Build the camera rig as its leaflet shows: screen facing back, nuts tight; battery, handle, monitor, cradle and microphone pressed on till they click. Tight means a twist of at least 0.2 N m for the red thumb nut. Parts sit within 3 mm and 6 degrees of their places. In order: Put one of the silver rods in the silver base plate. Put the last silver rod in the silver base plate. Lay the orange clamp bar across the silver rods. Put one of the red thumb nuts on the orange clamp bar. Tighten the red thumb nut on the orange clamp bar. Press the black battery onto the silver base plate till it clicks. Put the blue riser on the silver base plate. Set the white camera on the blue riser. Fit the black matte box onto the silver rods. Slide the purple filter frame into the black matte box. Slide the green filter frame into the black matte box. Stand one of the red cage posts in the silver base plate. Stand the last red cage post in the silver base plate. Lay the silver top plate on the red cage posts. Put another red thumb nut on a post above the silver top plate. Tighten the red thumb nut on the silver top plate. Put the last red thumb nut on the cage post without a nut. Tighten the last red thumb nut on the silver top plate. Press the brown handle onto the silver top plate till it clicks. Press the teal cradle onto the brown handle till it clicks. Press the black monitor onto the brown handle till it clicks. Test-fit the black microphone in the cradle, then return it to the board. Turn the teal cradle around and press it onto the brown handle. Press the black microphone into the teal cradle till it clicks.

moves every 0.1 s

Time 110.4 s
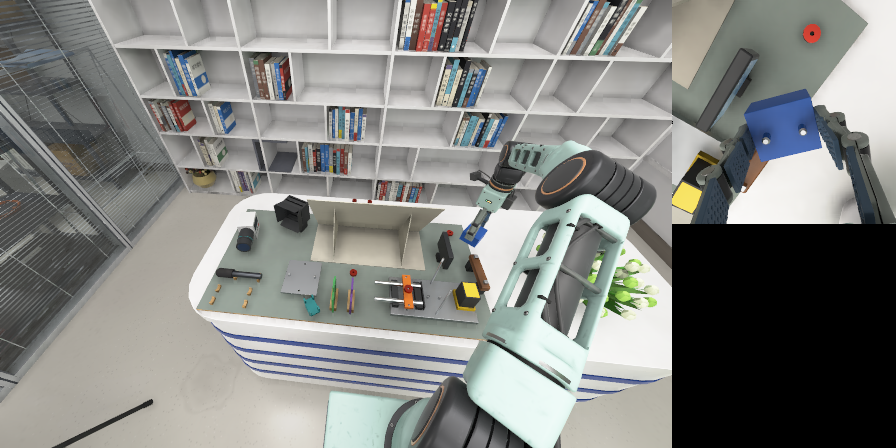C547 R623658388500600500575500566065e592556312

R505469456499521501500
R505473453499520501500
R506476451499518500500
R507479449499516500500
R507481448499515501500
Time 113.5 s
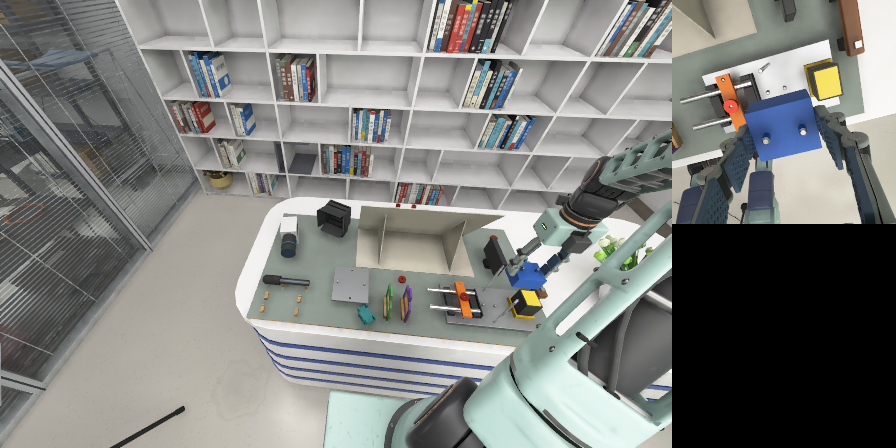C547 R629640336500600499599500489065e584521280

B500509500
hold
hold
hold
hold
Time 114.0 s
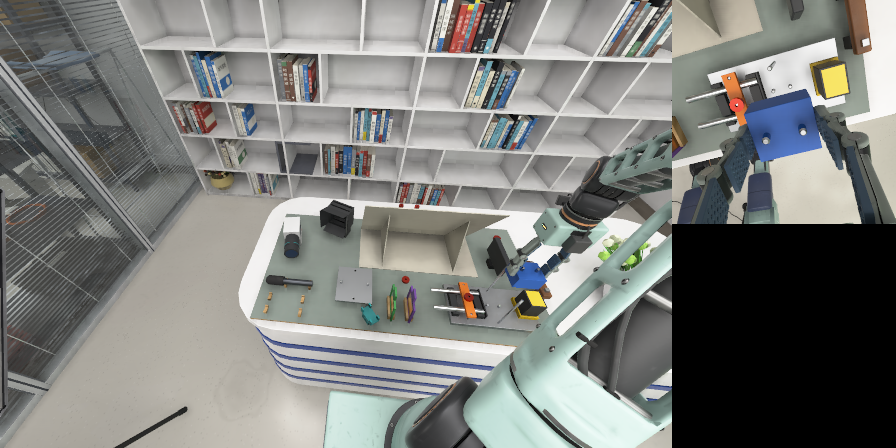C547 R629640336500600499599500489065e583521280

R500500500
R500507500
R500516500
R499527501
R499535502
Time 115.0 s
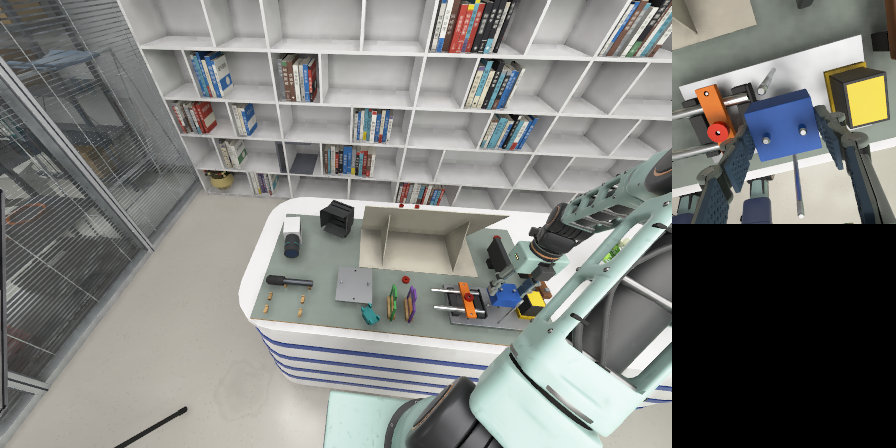C547 R628670337499600499599501489065e594535291

R500517501
R500507500
R500502500
hold
hold
hold
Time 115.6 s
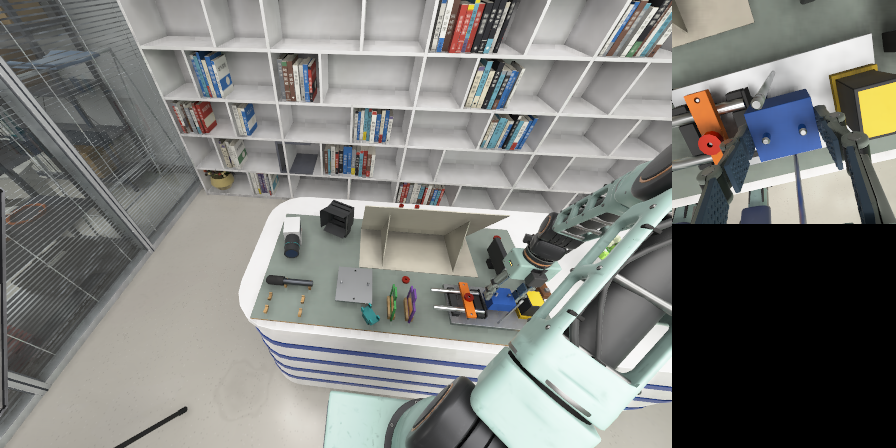C547 R628675338500600500599500489065e595538293

R500501499
R500503499
R500505499
R500505499
R499505500
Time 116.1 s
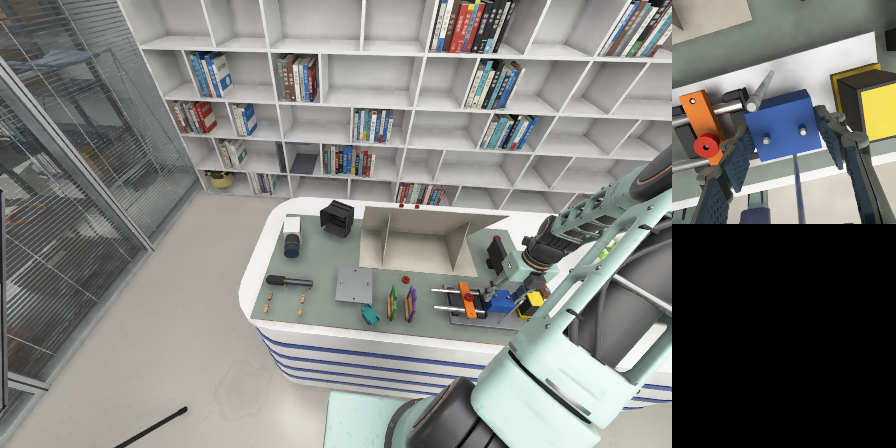C547 R628678337500600500599500489065e596539293

R499505500
R500505500
R500505500
R500505500
R500505500
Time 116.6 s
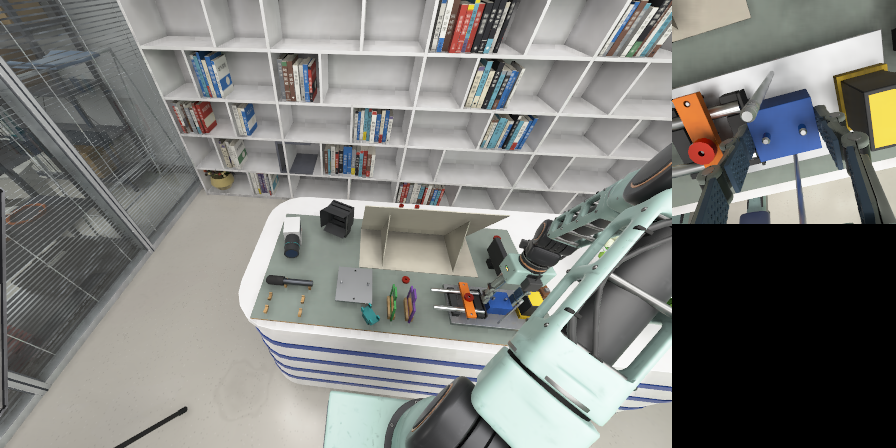C547 R628681337500600500599500489065e597541295

R500503500
hold
hold
R500500500500499500514
R500500500500499500511
hold
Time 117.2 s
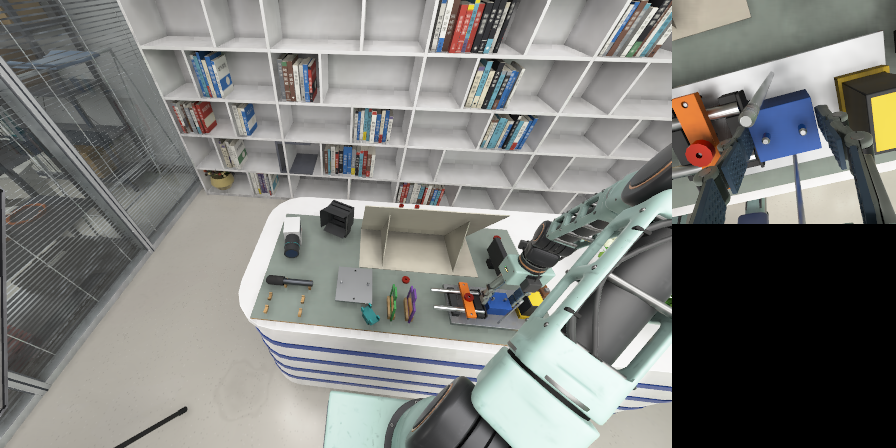C547 R628682337500600500599500490074e597542295

hold
R499497500
R500488500
R499478500
R497467500
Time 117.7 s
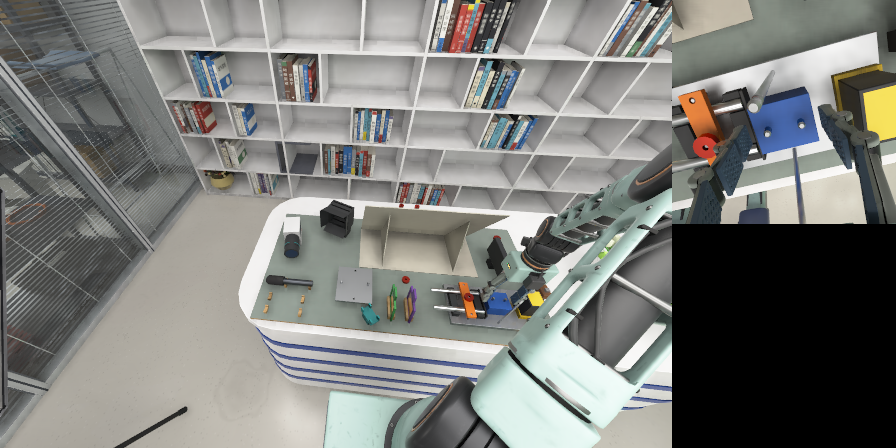C547 R628676337500600500599500490076e596538293

R489463502501499500500
R474465504
R460473506501498501500
R453484507501498501500
R450491507501499501500
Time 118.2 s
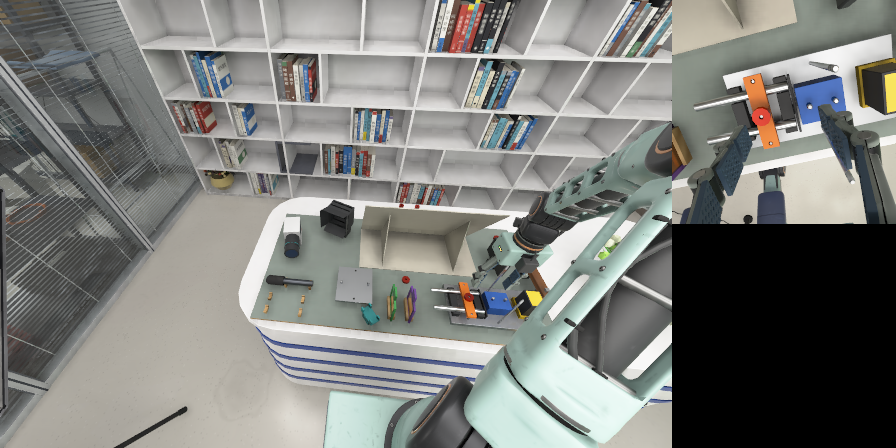C546 R613661340500600502600500492076e583525288

R448495508501499500500
R448498508501499500500
R448500508501498501500
R448500508501498501500
R449500508501499501500
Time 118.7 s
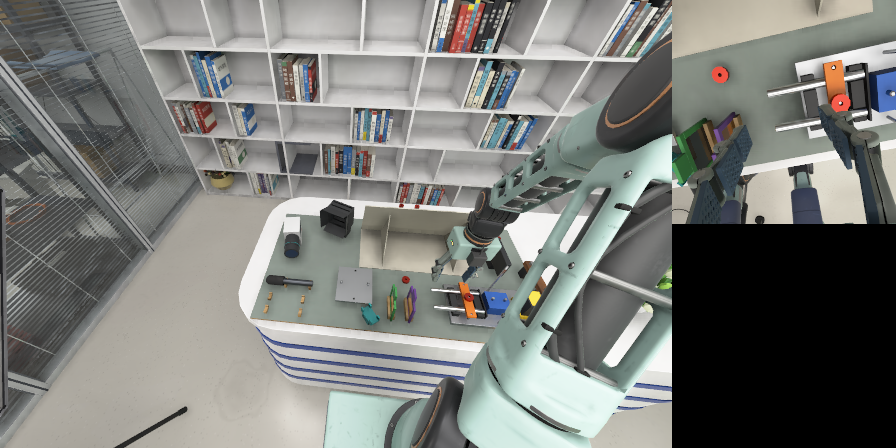C547 R584659344500600504600500495076e569519290

R448500509501499501503
R449500511501498501500
R450500513502498500500
R450500513e480500508
R450500514501499501500e481502509
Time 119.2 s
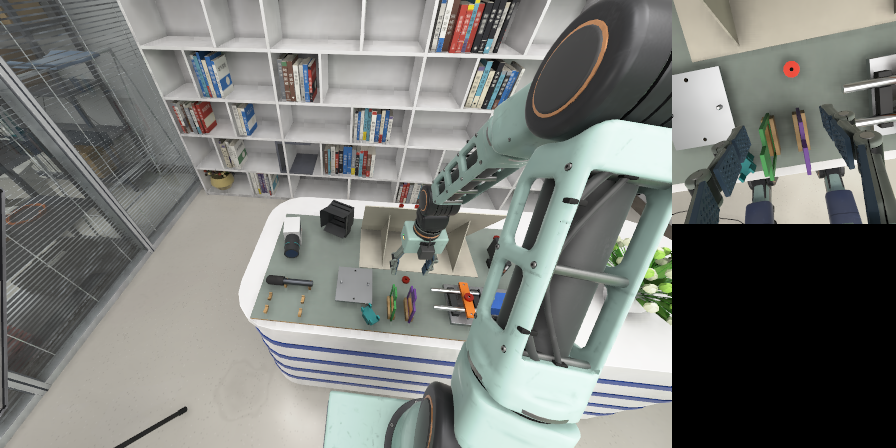C547 R556659350500600507600500497079e556518295

R452500517501498501500
R452500519502498501500
R451500520502498501500
R452500521
R453500523501499500500
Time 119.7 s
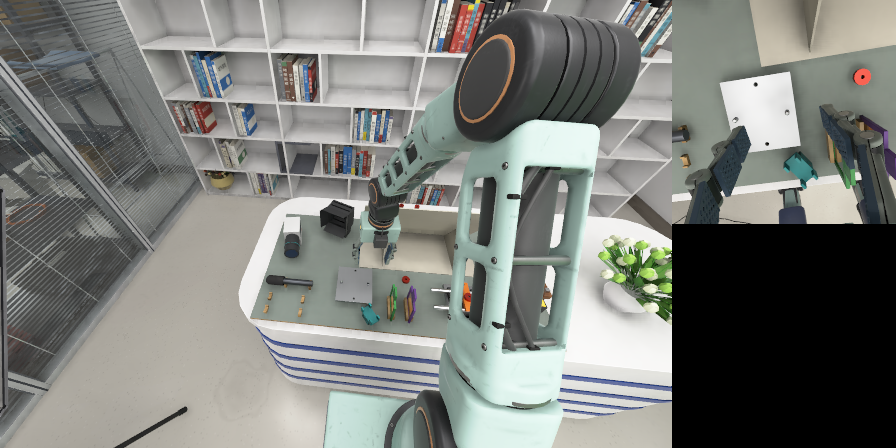C546 R530659361499600509600501500079e543521301

R454500525502498500500
R455500526
R455500527502498501500
R456500529
R458500530502499500500
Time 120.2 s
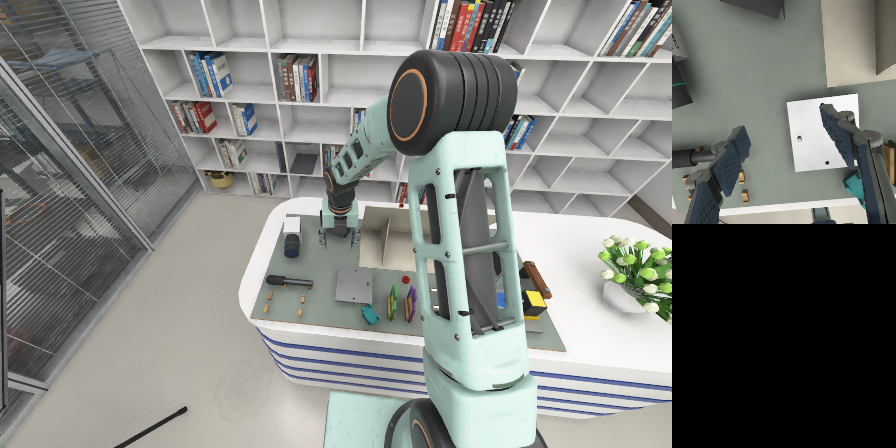C547 R505659376499599511600500503079e530529310

R457500531502499500500
R458501531502498500500
R458501532
R459501531502499501503
R459502530502499501500
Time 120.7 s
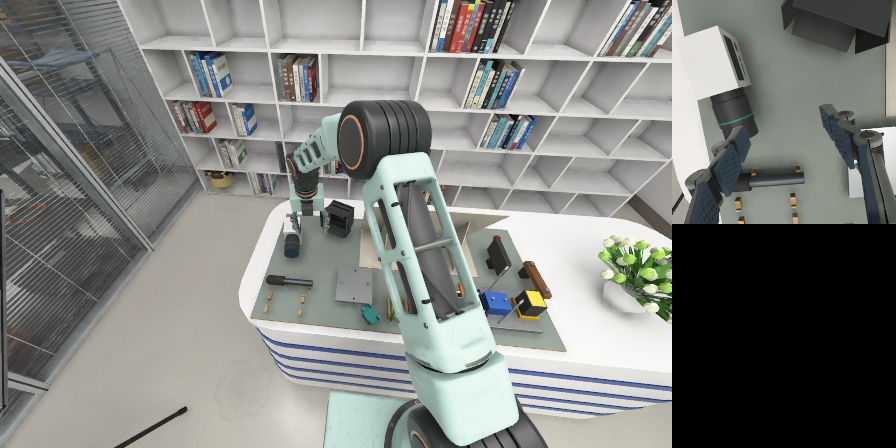C547 R482660393499599513600500505079e517543318

R458505531503499501500
R461511529503498500500
R469513523
R481514515502499500500
R491513508502499501500
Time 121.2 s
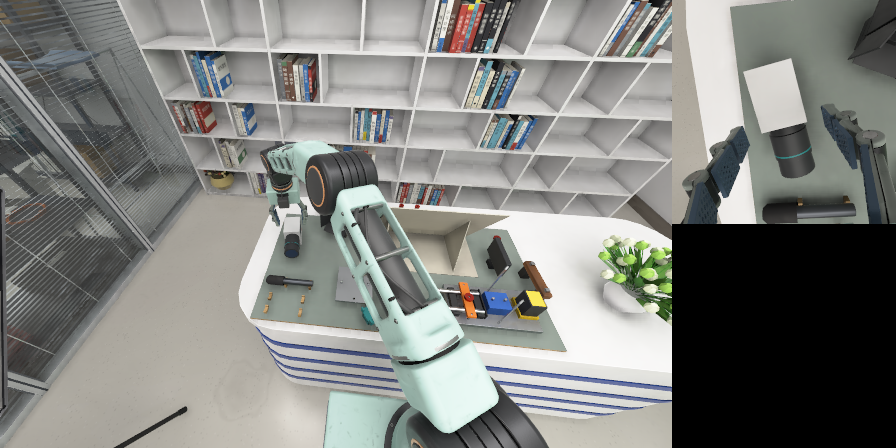C547 R464665406500599515600499507082e506564325

R497507503502499501500
hold
hold
hold
R501508502
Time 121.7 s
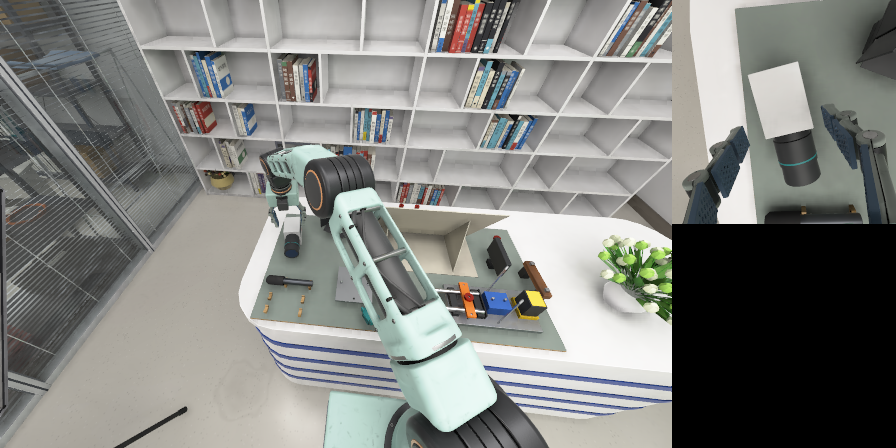C547 R463667407499599517600500508082e505565325

R501516503
R501522502500501500500
R500522501
R499520500
R500517500
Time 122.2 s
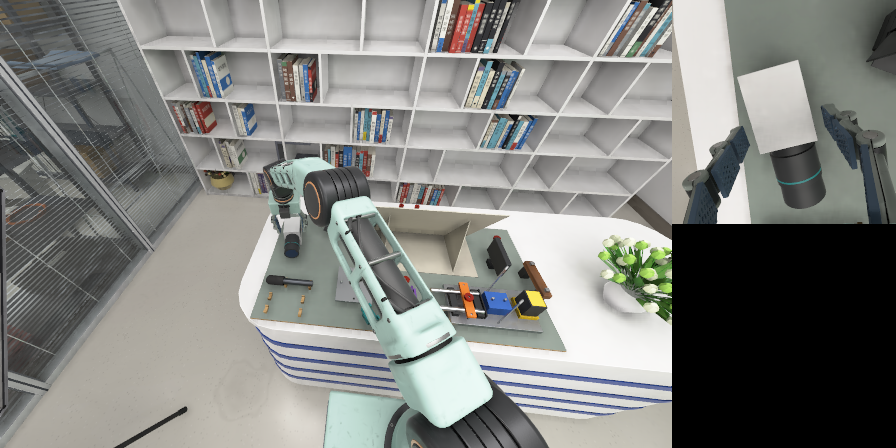C547 R463677408499599516600500507082e504572327

R500510501
hold
hold
R500499499500500500465
hold
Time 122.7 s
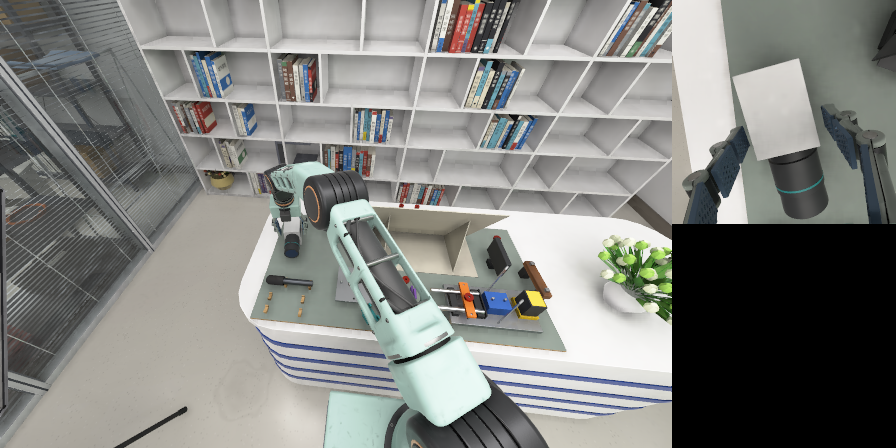C547 R463680408499599517600500507082e504573327

R500500500
hold
hold
hold
hold
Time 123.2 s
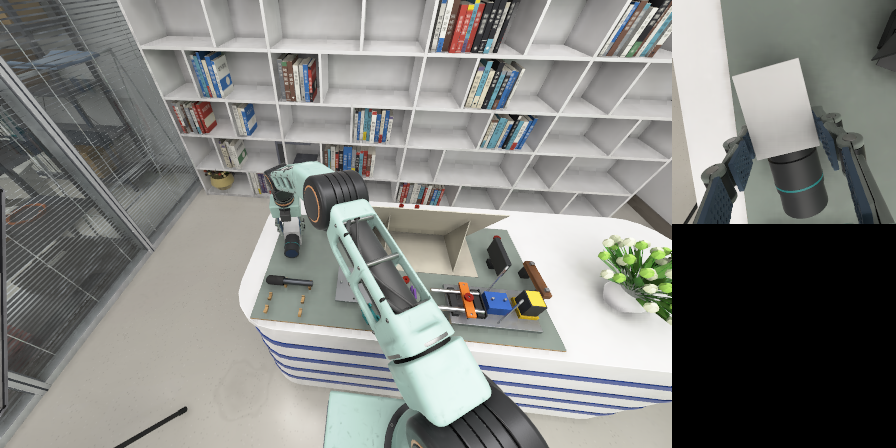C546 R464680408499599517600500507059e504573327

hold
R500491500
R500480500500501500500
R500463501500505501500
R502451498499509501500
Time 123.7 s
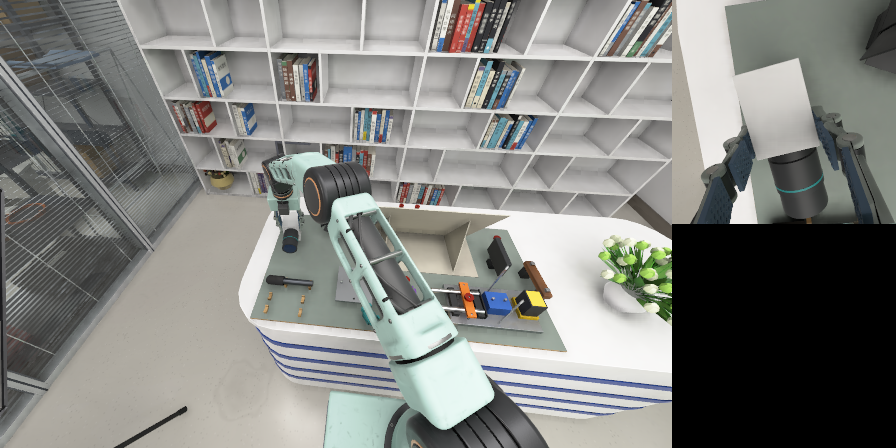C547 R464670408499599516600501502059e505569326

R506447493499512500500e507467491
R510448488499513500500
R516454481499513501500
R522461473498514501500
R528469466498515501500
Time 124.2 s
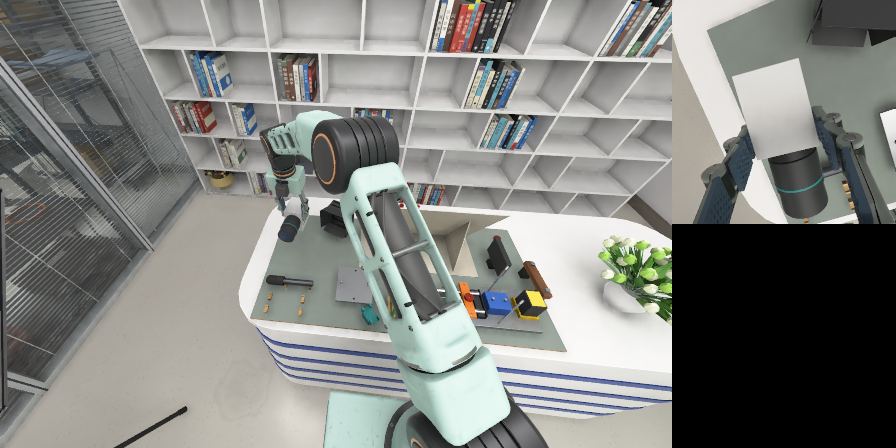C547 R472646397502599514597502477059e510547318

R531479463498513500500
R532488460498512500500
R533493459498512500500
R534496459498511499500
R533498460498510499500
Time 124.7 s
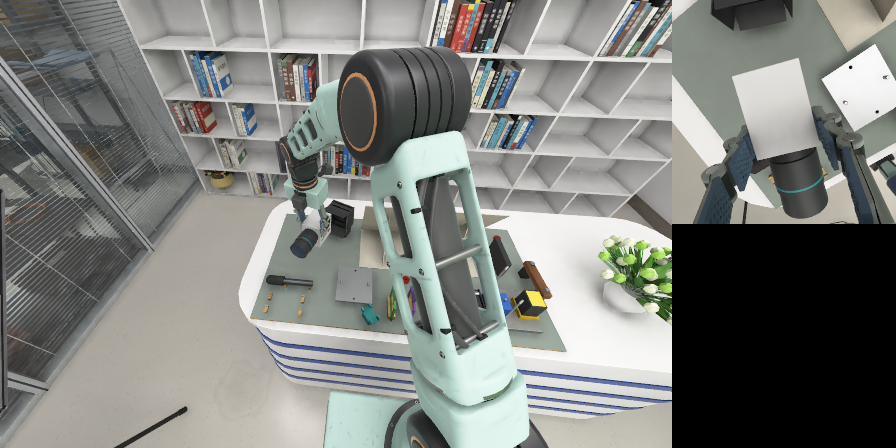C547 R490642375504599511590501455059e518526303

R533498460498510500500
R534498460499511500500
R536498462499511499500
R538498464498511499500
R539497467498511500500
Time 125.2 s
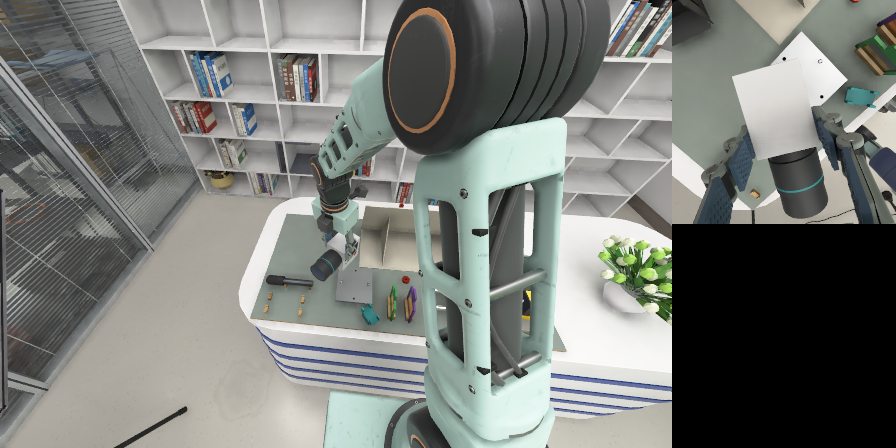C547 R509642355506599509578501438059e526515288

R542498468498512500500
R544498470499512499500
R545498475499511499500
R547498478499511499500
R549498480499512499500
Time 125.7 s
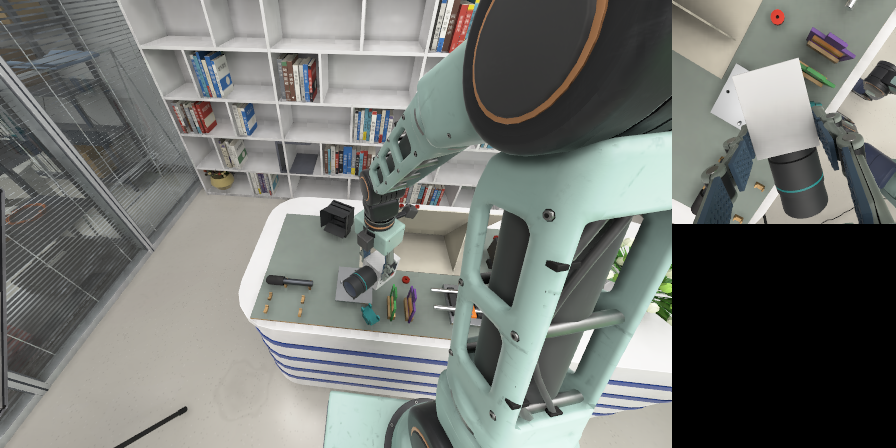C547 R534642340508599506562500422059e534509277

R550497484499512499500
R549497487499512499500
R550498491500512499500
R552498493500512499500
R553498496500511499500
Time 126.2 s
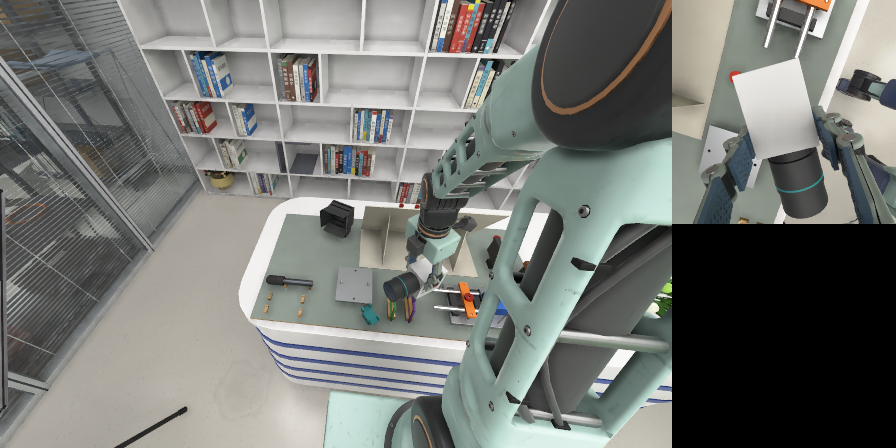C547 R562642334510599504543499410059e541507274

R552498500500511498500
R552498502500511498500
R551498503500510498500
R552498503500510498500
R551498504500510499500
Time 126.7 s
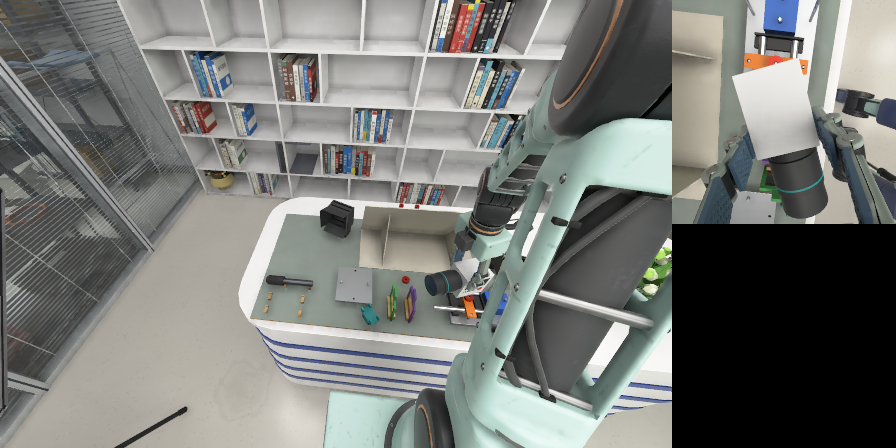C547 R590642335512599501524498403059e548510281

R551500504501510499500
R551503504501510498500
R549509503501511498500
R547515503501512498500
R539524503501513497500
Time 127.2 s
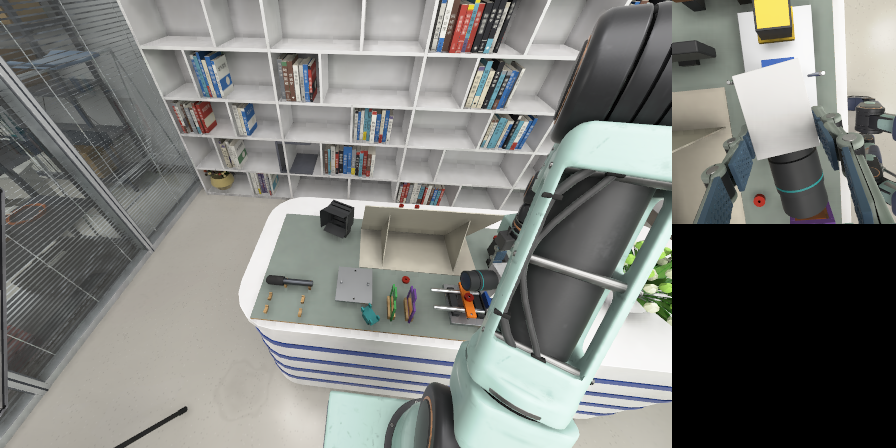C547 R617649337514599499503499400059e559518293

R527529502501513497500
R513526501501510498500
R505518500501507499500
R500508500
hold
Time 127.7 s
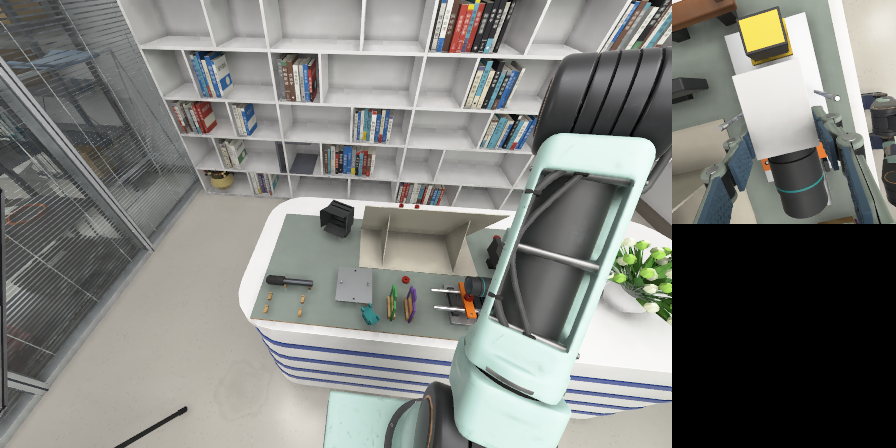C547 R623660337517599498489500401059e565526302

hold
hold
hold
R499500500
R499502500
R499504500
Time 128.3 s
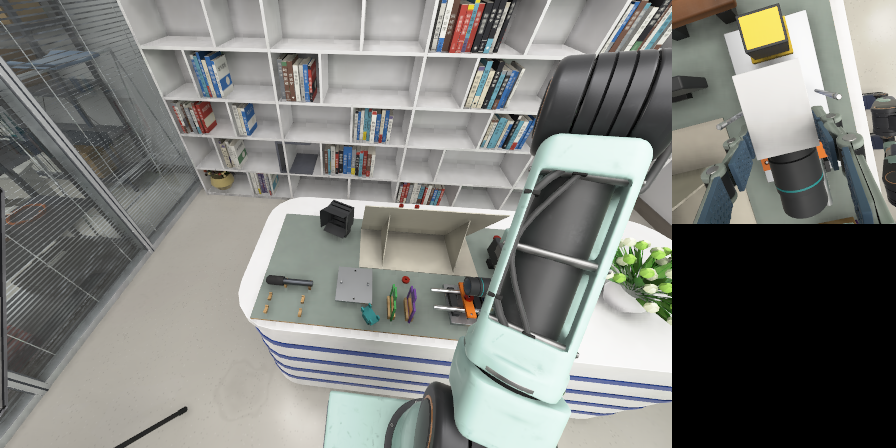C547 R623661338517599498489500401059e565527303

R500504500
R500503500
R500503500
R500503499
R500503499
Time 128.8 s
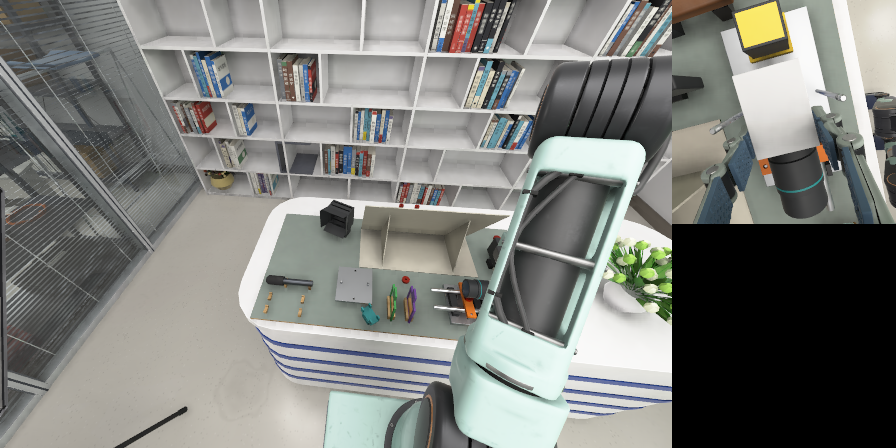C547 R623664337516599498489500401059e566528304

R499503500
R499502500
hold
hold
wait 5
R500500500500500500514
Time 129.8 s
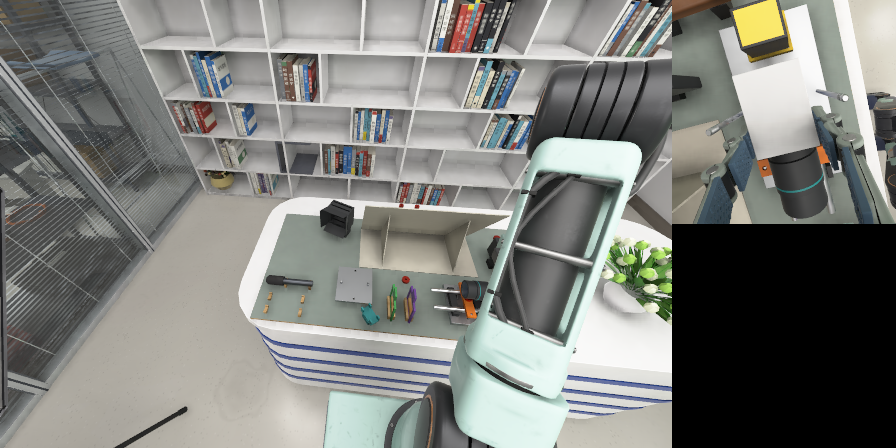C547 R623665338517599498489500401059e566529305

R500500500500500500511
hold
R500500499
R500499499
R500492500
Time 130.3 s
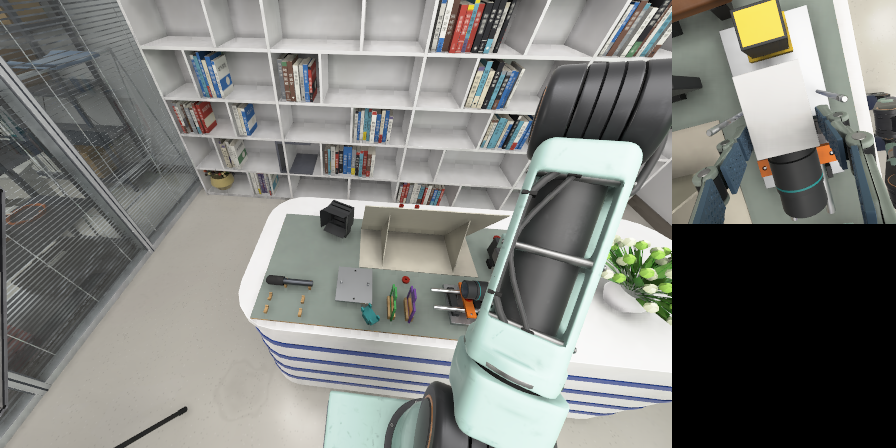C547 R623665338517599498489500401070e566529305

R500482500
R500470500500499500500
R500462500500497500503
R498455501500495500500
R496450503500493501504
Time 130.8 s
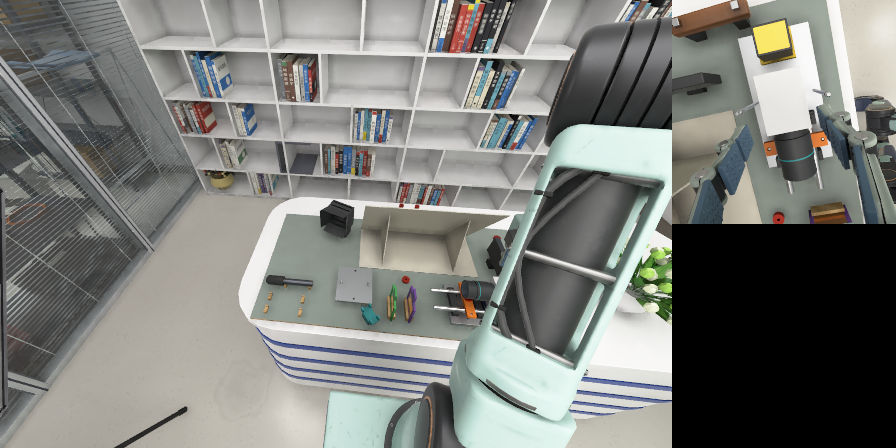C547 R622645338517599500495500400075e561520296

R491450507500491501500
R486451512500489500503
R478457517500489500500
R471463522500489501503
R466472527500490500500
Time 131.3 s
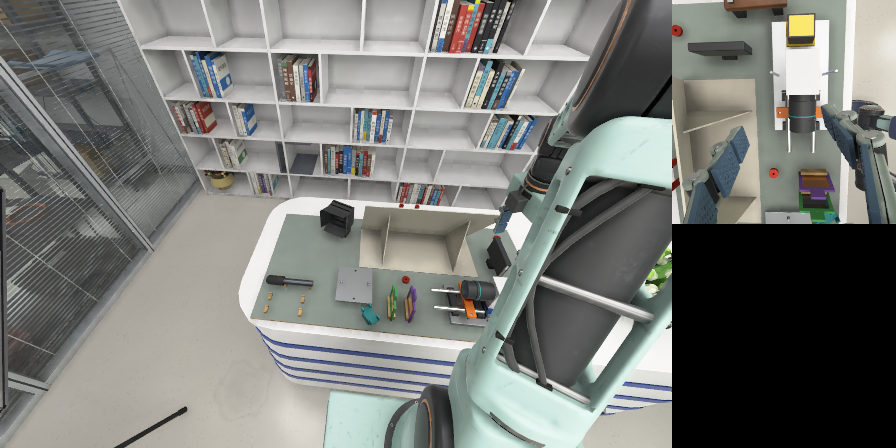C546 R611622347516599504515501401082e553512284

R461481530500490500503
R458488532500490500500
R459495532500491500500
R458498532500492500500
R457500533501492500504
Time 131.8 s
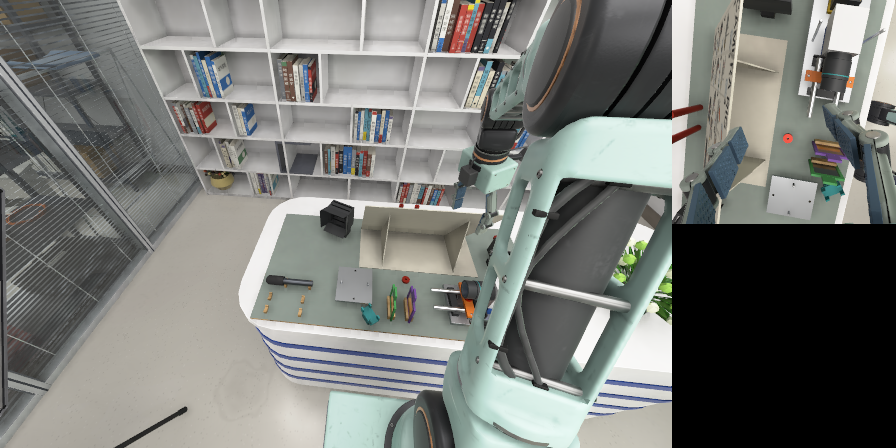C547 R589617364516599506532501405087e547512285

R457500532501492500500
R457500532501492501500
R459500532501492500503
R458501532501491500505
R458500532501492500500
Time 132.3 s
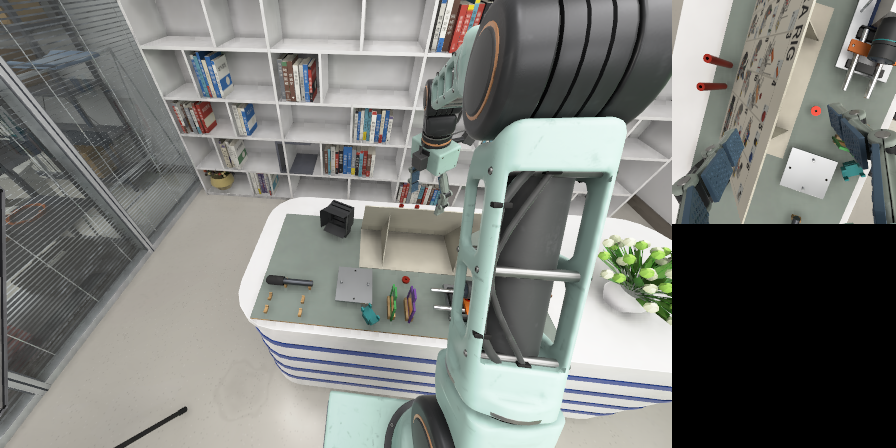C547 R566617382515598509546502411094e541516294

R458500532501492500500
R458500532501492500500
R458500532501492500505
R458500531501492499500
R458501532501492499500
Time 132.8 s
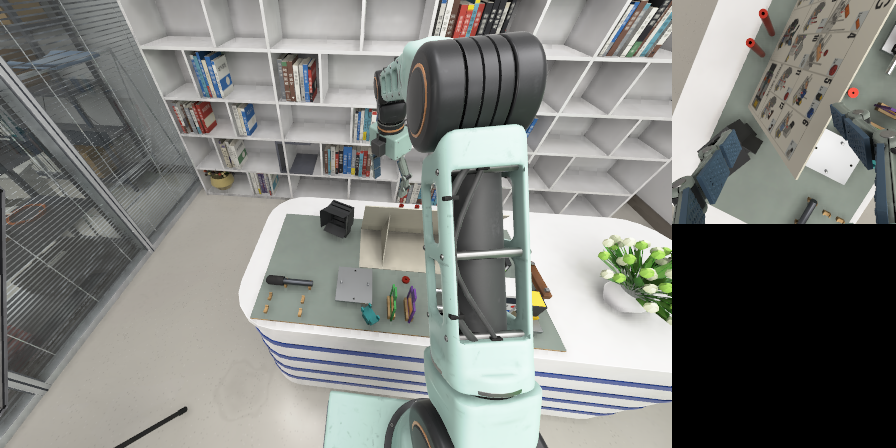C546 R542617400514598512559501419099e533524305

R457502532502491499500
R458504532502491499505
R459508531501491499500
R460515531501490499504
R464525528502490499500
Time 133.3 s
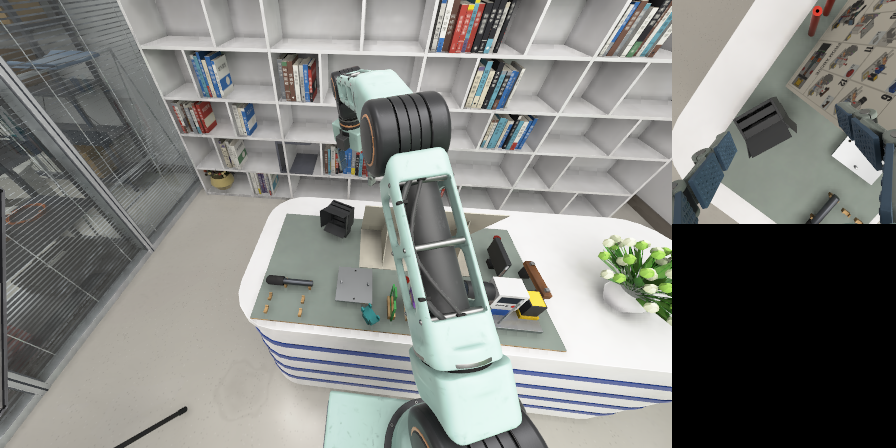C547 R520622417514598516572501431108e525540318

R468532525502489499500
R475540520502489499500
R481547515502489499505
R488548509502490499500
R493546506502492499500
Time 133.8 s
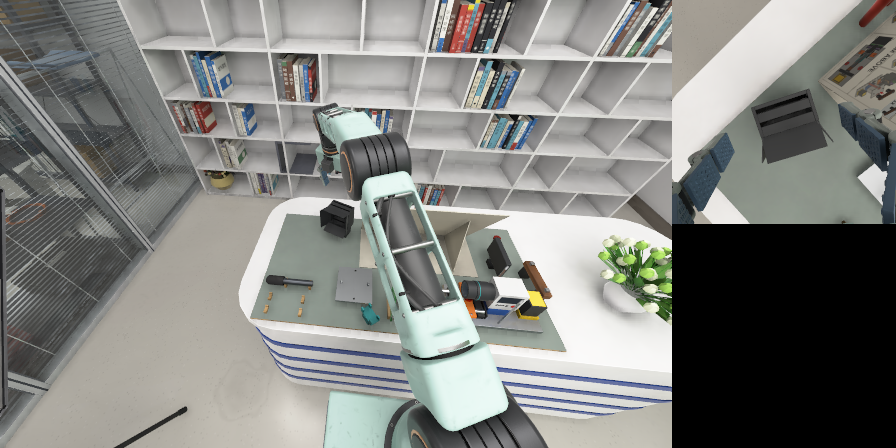C546 R509645425513597521584500446113e519557327

R497537503501494499500
R500524501501496500500
R501511500
hold
R500500500500500500500
hold
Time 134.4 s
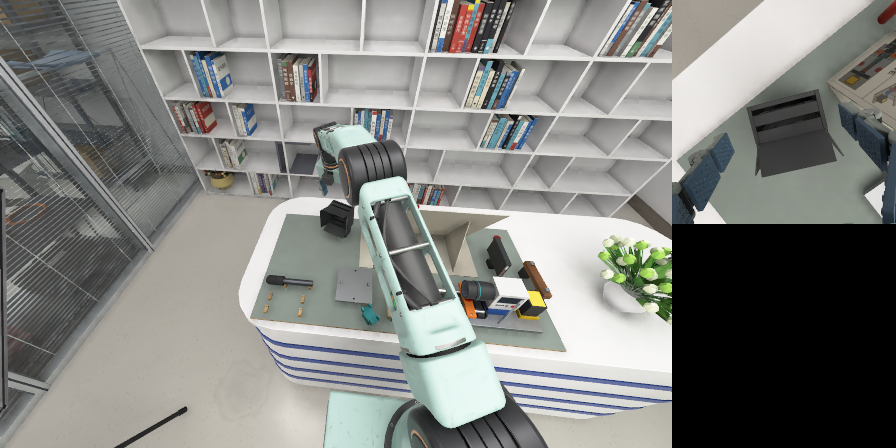C547 R508655426513597522587500451113e518561329

R501501500
R502506500
R503513501
R502518502
R501521501
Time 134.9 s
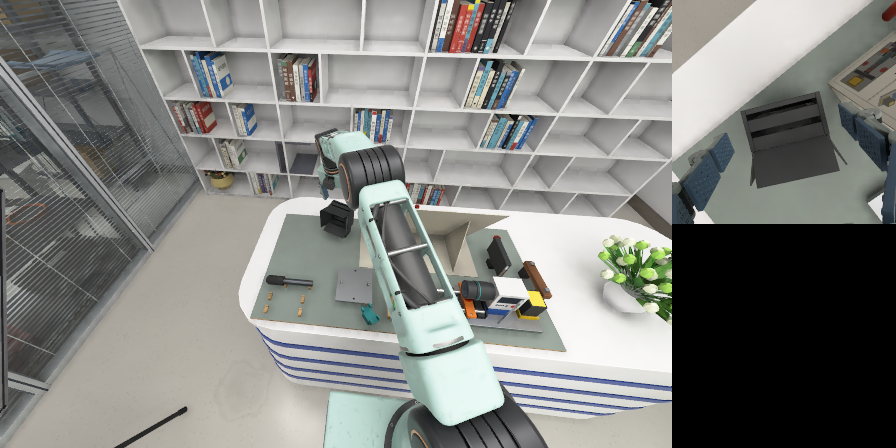C547 R509661426513597522587500450113e518564330

R500521500
R500522500
R500519500
R500516500
R500509500
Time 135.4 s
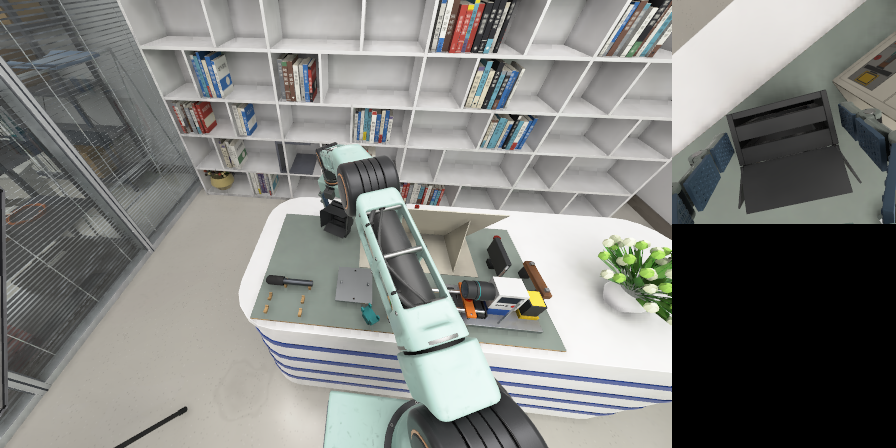C547 R509671426513597522587500450113e518570331

hold
hold
R500500500500500500468
R500500500
hold
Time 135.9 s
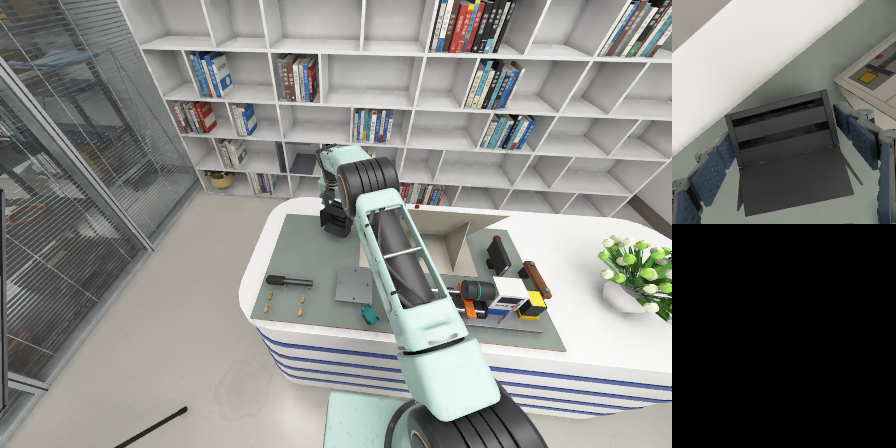C547 R509671426513597522587500450099e517570331

hold
hold
R500500500
hold
hold
R500491500
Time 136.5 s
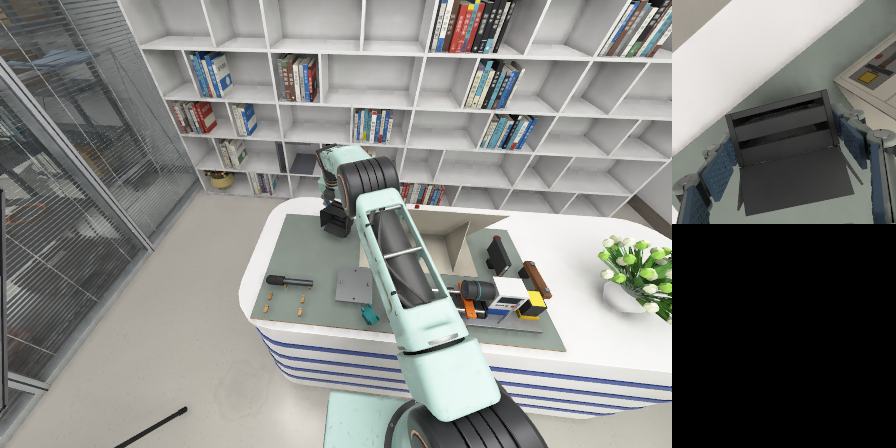C547 R509671426513597522587500450093e517570331

R500480499500501500500
R501465497500504500500
R501454496499506501500
R501448495499507501500
R502447494499508501500
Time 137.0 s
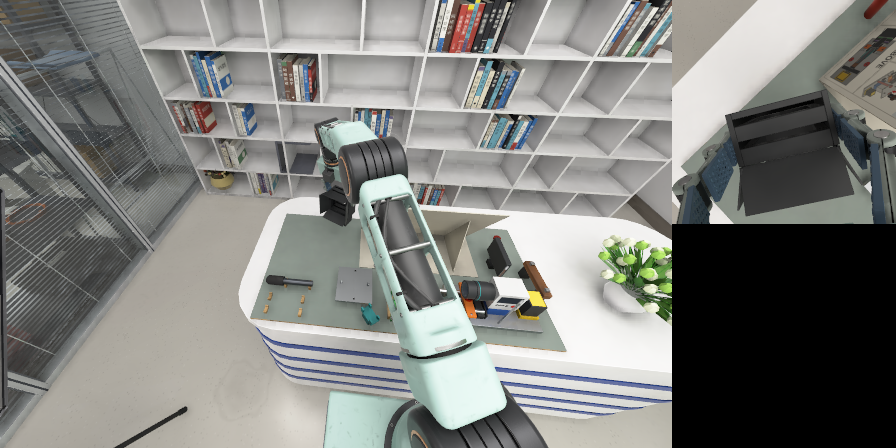C547 R510649424514597520582500443093e518559328

R501447494499508501500
R501446495499507500500
R502448494499507500500
R503448493500508500500
R507448489500509500500
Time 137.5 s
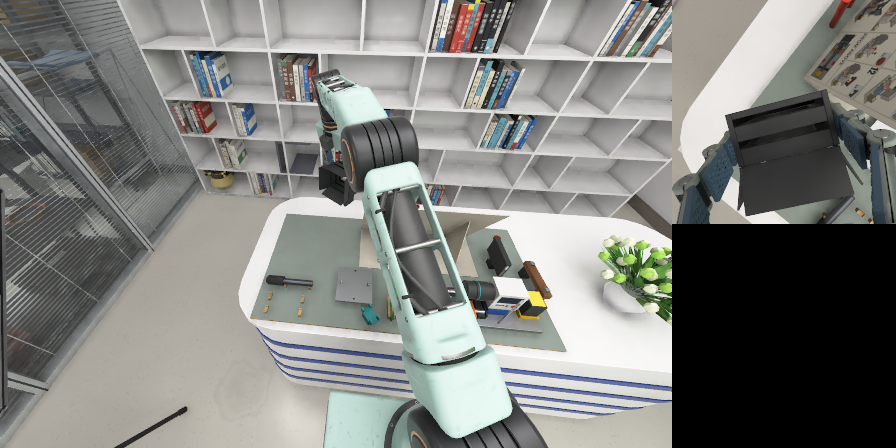C547 R511620421515597517573501431093e519550323

R511451485499509500500
R516455481499510501500
R522460477499510501500
R528467471499510500500
R532474468499510500500
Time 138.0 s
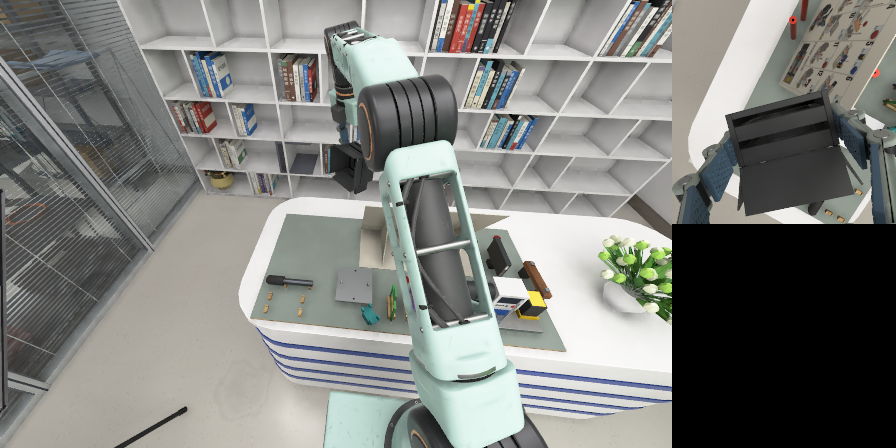C547 R523599408517598513559500419093e523535314

R535482465499510500500
R537488464499509500500
R537494464499508499500
R537497464499508499500
R537499464499507500500
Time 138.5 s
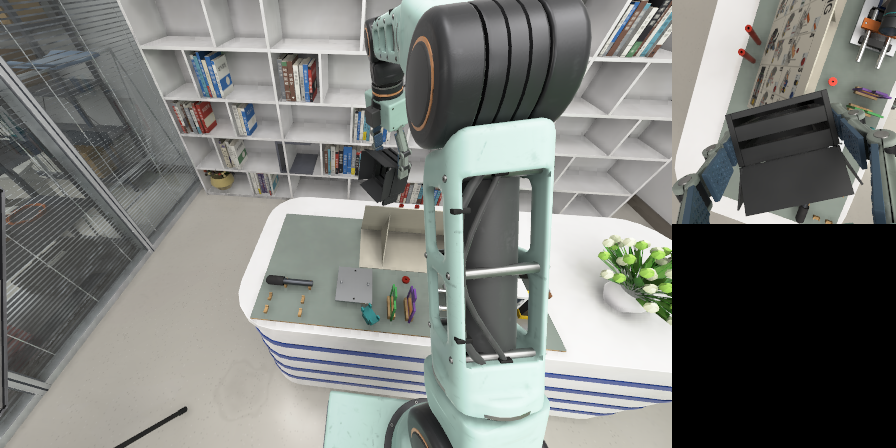C547 R543595388519598510545500411093e530518295

R538499464499507500500
R539499464499508500500
R538499464499508499500
R538499463499508499500
R538500463499508499500
